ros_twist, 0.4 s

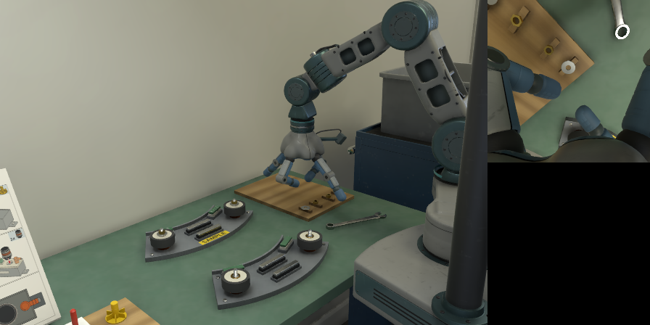R 503 30 73, 0 0 -100, -20 98 0, 30, tips 0 -25 127, 124 0 138, 0 25 126, -123 0 139. Camera -448 787 582, 80 -49 -34, -53 -85 -4

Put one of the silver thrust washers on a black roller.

twist: {linear: {x: -0.003, y: -0.007, z: -0.039}, angular: {x: 0.00, y: -0.01, z: 0.00}}
gripper: {position: 0.033}
thumb: {thumb_x: 0.000, thumb_y: 0.000, thumb_z: 0.000}
index: {index_x: 0.000, index_y: 0.000, index_z: 0.000}
middle: {middle_x: 0.000, middle_y: 0.000, middle_z: 0.000}
ring: {ring_x: 0.000, ring_y: 0.000, ring_z: 0.000}
